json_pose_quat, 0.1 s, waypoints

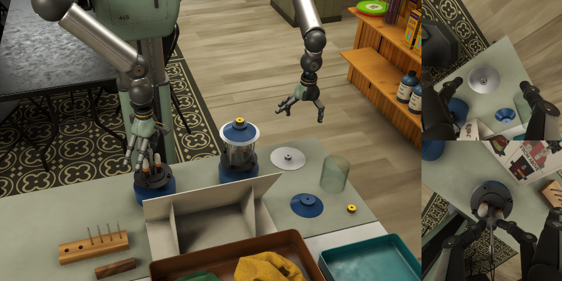R 473 -56 212, 0 0 -100, 73 -69 0, 17, tips 0 -18 145, 23 100 131, 0 16 146, -23 103 129. L 377 560 159, 1 0 -100, 62 78 1, 106, tips 0 63 145, 23 -102 129, 0 -61 147, -23 -101 131. Base. Camera 1596 -135 1146, -75 20 -63, 27 96 -2
{"right": {"position": [0.473, -0.056, 0.212], "rotation": [0.000, 0.919, 0.395, 0.000], "gripper": 0.017, "thumb": [0.000, -0.018, 0.145], "index": [0.023, 0.100, 0.131], "middle": [0.000, 0.016, 0.146], "ring": [-0.023, 0.103, 0.129]}, "left": {"position": [0.377, 0.560, 0.159], "rotation": [0.005, 0.329, 0.944, 0.002], "gripper": 0.106, "thumb": [0.000, 0.063, 0.145], "index": [0.023, -0.102, 0.129], "middle": [0.000, -0.061, 0.147], "ring": [-0.023, -0.101, 0.131]}, "base": [0.000, 0.000, 0.000]}

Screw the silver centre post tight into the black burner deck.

{"right": {"position": [0.474, -0.056, 0.213], "rotation": [0.002, 0.911, 0.412, 0.001], "gripper": 0.001, "thumb": [0.000, -0.014, 0.144], "index": [0.023, 0.103, 0.129], "middle": [0.000, 0.010, 0.144], "ring": [-0.023, 0.102, 0.130]}, "left": {"position": [0.378, 0.560, 0.158], "rotation": [0.007, 0.332, 0.943, -0.002], "thumb": [0.000, 0.062, 0.145], "middle": [0.000, -0.060, 0.147], "ring": [-0.023, -0.103, 0.128]}}
